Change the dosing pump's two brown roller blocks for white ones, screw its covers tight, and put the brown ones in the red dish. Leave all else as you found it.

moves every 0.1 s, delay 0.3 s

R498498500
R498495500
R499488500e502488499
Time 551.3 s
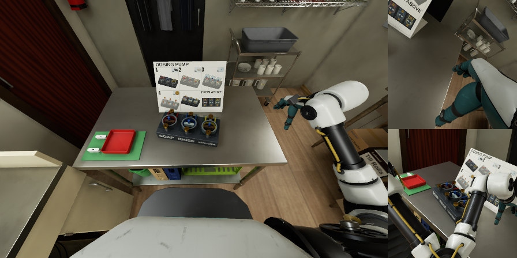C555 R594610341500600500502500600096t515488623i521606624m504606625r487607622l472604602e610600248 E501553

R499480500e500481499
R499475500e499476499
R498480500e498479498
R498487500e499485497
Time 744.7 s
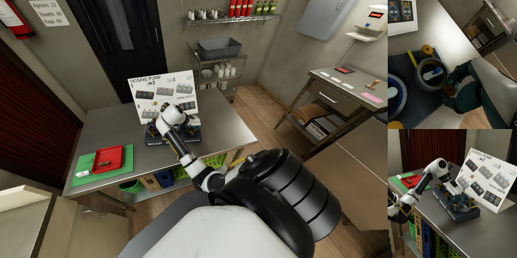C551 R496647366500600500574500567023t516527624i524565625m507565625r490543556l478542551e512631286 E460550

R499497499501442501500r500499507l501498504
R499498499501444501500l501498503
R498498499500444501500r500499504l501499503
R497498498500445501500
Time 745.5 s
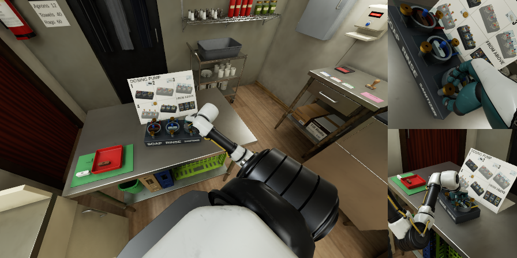C551 R495648366502600500431501573032t515523624i524571625m507571625r490540565l479539558e563623293 E460550

R498497499500451501500
R497497499500449501500
R497497499499447501500
R498497499499445501500
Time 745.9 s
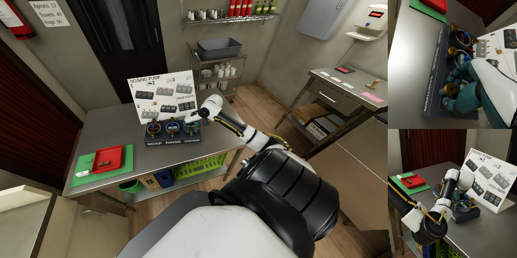C551 R495647366502600500401502512032t515523624i524571625m507571625r490540566l479539559e572609305 E460550

R498497499499451501500
R498497498499470501500
hold
hold
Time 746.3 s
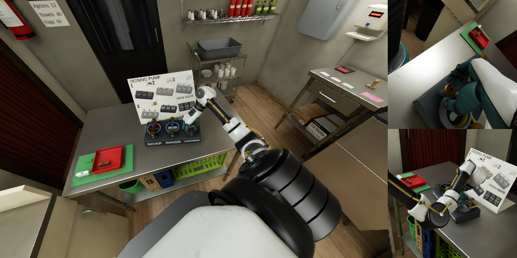C551 R495647366501600500419501441032t515523624i524571625m507571625r490540566l479539559e554612314 E460550

R500498499
hold
hold
hold
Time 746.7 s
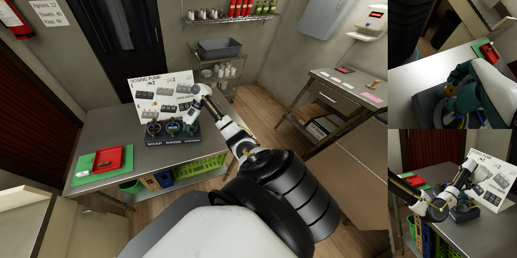C551 R495647365500600500430500428032t515523624i524571625m507571625r490540566l479539559e546612317 E460550

Rt500503500i500497500m500496500
Rt500506500i500494500m500495500
Rt501509499i499496500m499496499r500500498l500500499
Rt500504500i499495500m500495500r499500500l500500501
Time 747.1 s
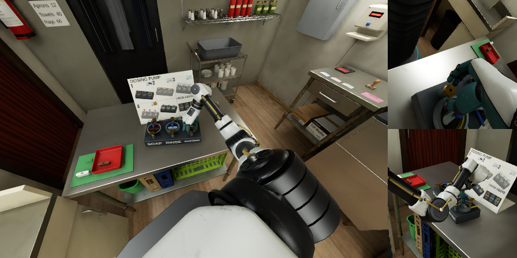C551 R495647366500600500430500429032t515523624i524571625m507570625r490540566l479539559e545612317 E460550

Rt500498500i500495500m500495500
Rr500500501l500500501
Rt501506499i500498499m500498499
Rt502518496i499494498m499494497r500500497l501500498
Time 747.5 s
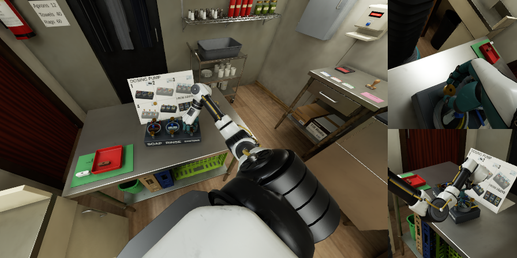C551 R495647366500600500430500429022t515528624i523565625m506565625r490540566l479539559e545612317 E460550

Rt503527491i498489496m499490495r500500497
Rt503527490i498487495m499488494r500500497l501501497
R500498498500501500500t503527490i498485495m500487494r500500497l501500497
R500498498501519500500r500500497
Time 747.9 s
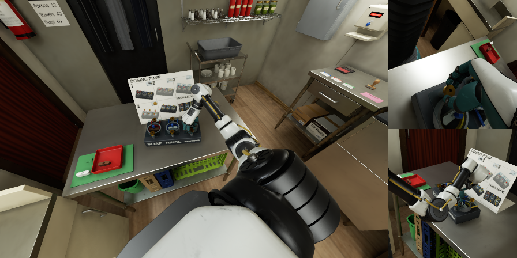C551 R495647366500600500430500429019t515529624i524563625m506563625r490540565l479539559e545612317 E460550

R500499498501541499500r500500497l500500498
R501498498501552500500i497486495r500500497l500500498
R501498498500553501500
R500499499500551501500t506526490r500501497l500501498
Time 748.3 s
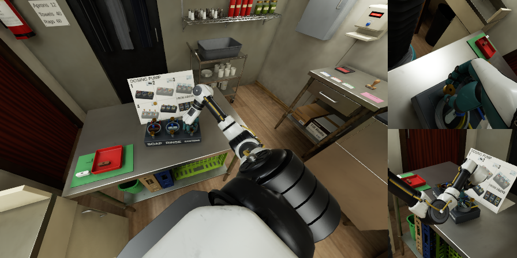C551 R495647366501600500419501442017t514530624i525562625m507562624r490540562l479539556e549612316 E460550

R500499499500549500500
R500499499501548500500
R499499498501549500500r500501498l500501498
R499499498501551500500
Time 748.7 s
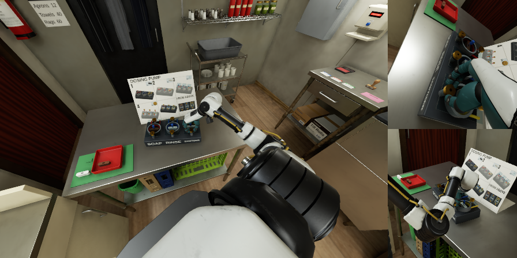C551 R495647366501600500401501512017t513530624i525562625m507563625r490540558l479540553e570608308 E460550

R499499499501552500500
R500498499501554500500t506526490r499501499l500501499
R500498499500555499500
R499499499500556499500
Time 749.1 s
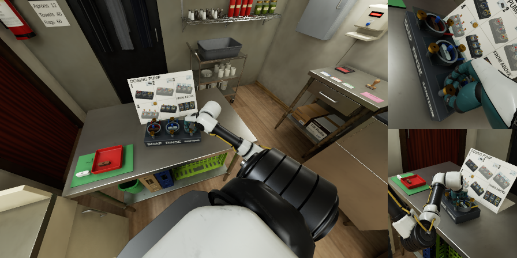C551 R495647366500600500431500573017t514530624i525563625m507563625r490542556l478541551e569617296 E460550

R499499499500557499500
R499498499500558499500
R499498499499559498500
R499498499499559498500
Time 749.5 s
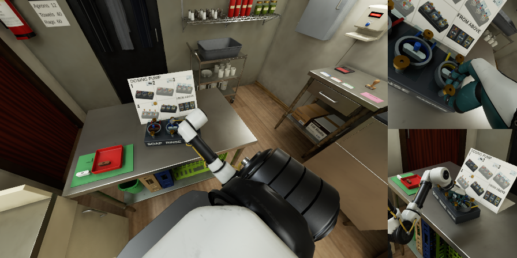C551 R495647366499600500502500600017t515530624i525563625m507562624r490542556l478542551e540634283 E460550

R499498499500549499500
R500498499501527499500
R500498499500509499500
hold
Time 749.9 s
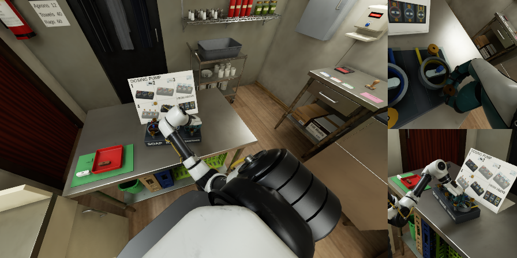C551 R496647366500600500574500567017t515530624i525563625m507562624r490542556l478542551e515632285 E460550

hold
Rt503516496i498492498m499493498
R500498499500496500500t500502500i500499500m500499500
R500499499500477500500t500498500i500502500m500502500
R500499499500455500500t500497500i500504500m500504500
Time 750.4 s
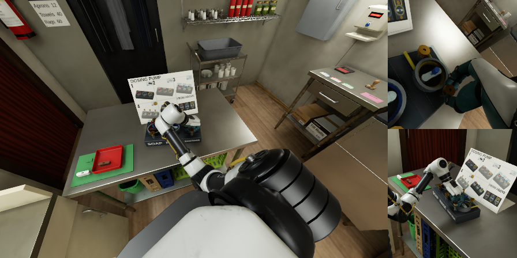C551 R496647366500600500583500556017t515530624i525562625m507562624r490542556l478542551e510630288 E460550

R500499498500444500500t500494500i500507500m500507500r500499502l500499501
R500498498500442500500t500495500i499506500m500507500r500499504l500498504
R500498499500442500500m500504500r500498508l501497504
R499498499500444500500t500499500i499501500l501499505
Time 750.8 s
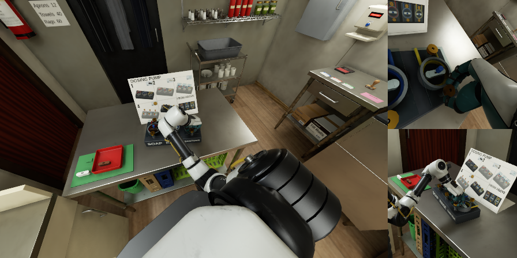C551 R496647366500600500562500579022t515527624i525565625m507564625r490542556l478542551e517633284 E460550

R499498499500444501500
R499498498500446501500t500501500r500500502l501500502
R499498498499447501500r500500502l500500502
R498499498499448501500
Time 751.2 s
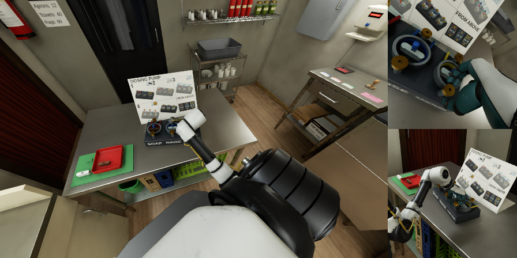C551 R496647366501600500485500599033t515522624i524571625m507570625r490540563l478539555e542633284 E460550

R499499499499450501500l500500502
R499498500499452501500r500500501
R499498501499453501500
R499498501499452501500
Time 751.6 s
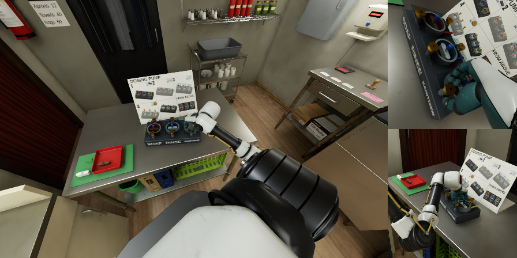C551 R495647366502600501420501560032t515523624i524570625m507570625r490540565l478539558e570616297 E460550

R499498500499451501500
R499498500499447500500
R499498499499444500500
R498497498499456500500
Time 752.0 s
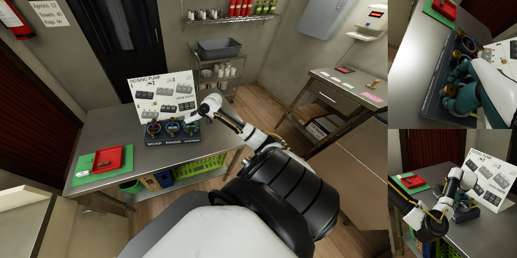C551 R495647366501600501400501497032t515523624i524570625m507570625r490540566l478539559e569609308 E460550

R498497498499477500500
hold
hold
hold
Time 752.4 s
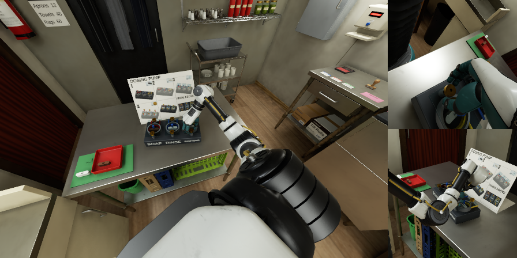C551 R495647366499600501426500432032t515523624i524570625m507570625r490540566l478539559e548612316 E460550

hold
Rt500505500i500493500m500494500
Ri500490500m500490500
Rt500505500i500495500m500494500
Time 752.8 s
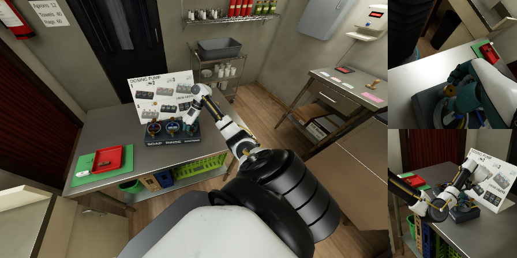C551 R495647366500600500430500428032t515523624i524570625m507570625r490540566l478539559e545612317 E460550

Rt500505500i500495500m500495500
Rt501507498i499497499m499498499r500500499
Rt502517495i499492497m499493497r500500497l501500498
Rt503527490i498487495m499488494
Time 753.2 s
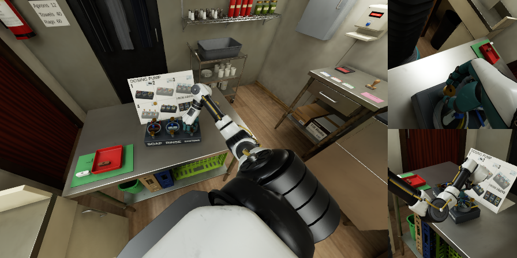C551 R495647366500600500430500428021t515527625i524563626m507564626r490540566l478539559e545612317 E460550

Rt503527489r500500497l501501497
R500498499500505499500t503527490i498486496m500487495r500500497
R500498499501526499500i497486495l501500498
R500498499501546500500r500500497l500500498
R501498498501554500500i497485495l500500498
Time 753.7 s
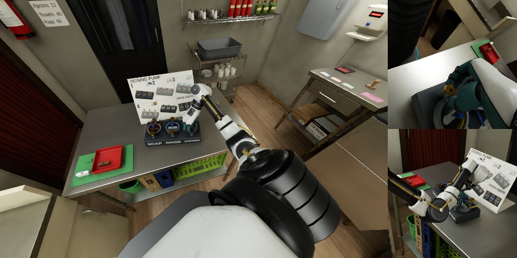C551 R495647366500600500430500428017t515530624i524562625m506563625r490540563l479540557e545612317 E460550

R501499499500552501500
R500499499500550501500t504526490m499486494r500501497l500501498
R500499499501548500500
R499499499501548500500
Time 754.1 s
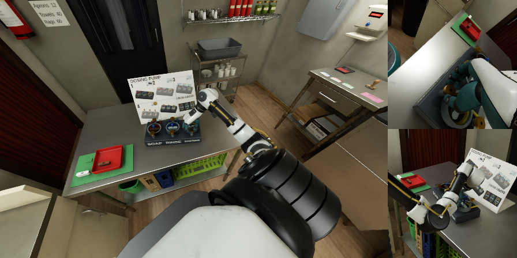C551 R495647366501600500404501473017t514530624i524562625m507563625r490540560l479540554e563610312 E460550

R499499499501550500500t505526490r500501498l500501498
R500499499500551500500
R500499499500552499500
R500499499500554499500r500502499
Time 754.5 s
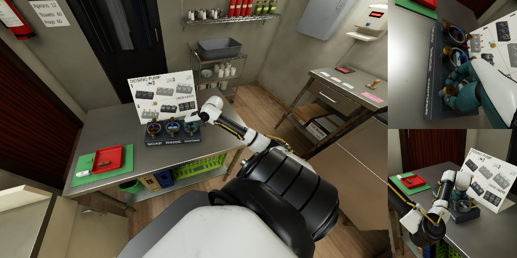C551 R495647366500600500409500541017t514530624i525562625m507563625r490541558l478541552e574610302 E460550

R500498499500555499500
R500498499500556499500
R500499499500557498500
R500499499500559498500
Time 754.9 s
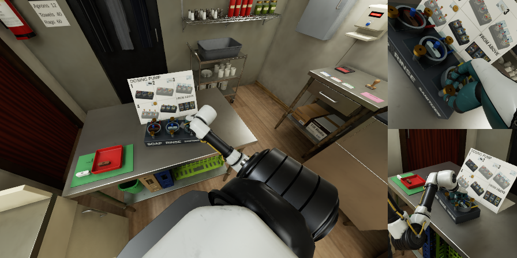C551 R495647366499600500459500591017t516530624i525562626m507563625r490542556l478542551e555628288 E460550

R499498499499559499500
R499498499499558499500t501522493i497488496m499491496
R500498498500542499500t501521493
R500498498500520499500t501524491i497487495m499490495
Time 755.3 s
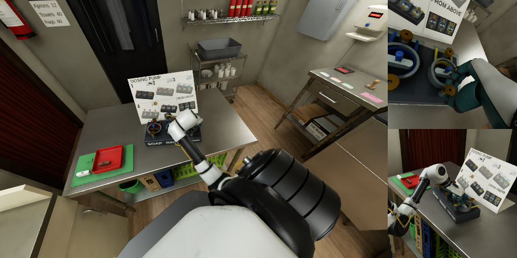C551 R496647366499600500538500593017t517530624i525562626m507562625r490543556l478542551e524635282 E460550

R500498498t502525491m499489495
Rt501519494i497490496m500492496
Rt501517495i497491497m500493497
Rt500508498i499496499m500497499
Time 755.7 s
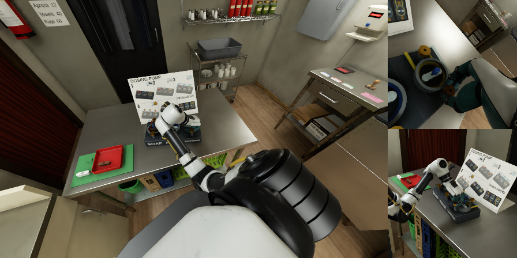C551 R496647366500600500583500556017t516529624i525562625m506562625r490543556l478542551e511630287 E460550

R500498498500498500500t500499500i501500500m499500500
R500499498500482500500t500498500i501502500m500502500
R500499498500461500500t500496500i500504500m500504500
R500498498500446500500t499494500i500508500m501508500r500499502l500499501
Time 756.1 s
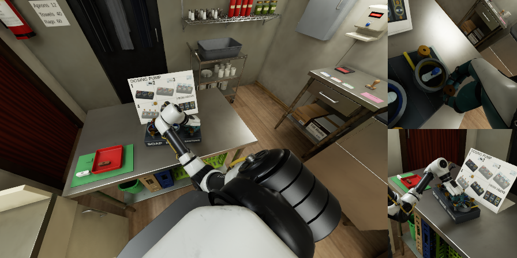C551 R496647366500600500583500555018t516529624i524563625m506562625r490543556l478542551e510630287 E460550

R500498499500442500500t499495500i499506500m501508500r500498506l501498505
R500498500500442500500t499498500m501504500r500499505l500498504
R499498500501443500500r500499503l501498504
R499498499500444501500m500499500r500498504l500499504
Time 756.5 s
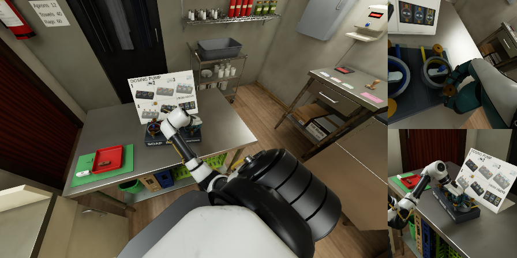C551 R496647366500600500550500587027t516525624i525567626m506567625r490543556l478542551e520634282 E460550

R499499498500446501500
R499498498499447501500l500501503
R498498498499448501500r500500502l501500502
R498498499499449501500
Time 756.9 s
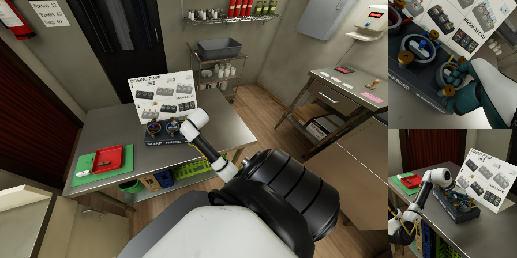C551 R496647366501600500471500596033t515523624i524571626m507571625r490541561l479539556e548631286 E460550

R499499500499451501500
R499498501499453501500r500501501
R499498501499453501500
R499497500499451501500
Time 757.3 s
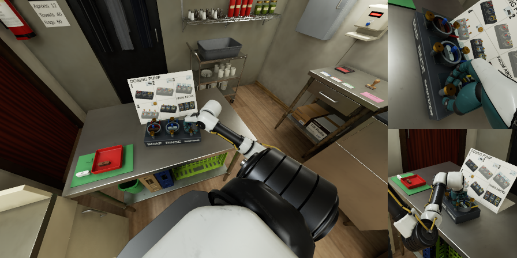C551 R495648365502600501414501551033t515523624i524571626m506570625r490539565l479539559e572613300 E460550

R499497500499448500500
R499498500499445500500
R498498499499451500500
R498497498499471500500
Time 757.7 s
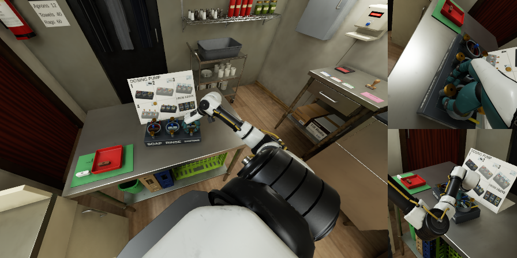C551 R495648366501600501401501485033t515523624i524571626m506570625r490540566l479539560e566609310 E460550

hold
hold
R501499499500500499500
hold
